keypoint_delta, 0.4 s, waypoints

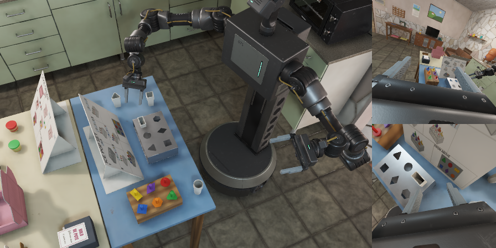R -243 1339 1080, -11 82 -57, -98 0 18, 62. L 349 1038 598, -98 7 -19, -19 -12 97, 110. Camera 1501, 2 82 58, 100 -2 0

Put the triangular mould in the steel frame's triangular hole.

R491493541429500490458501558 L500500500
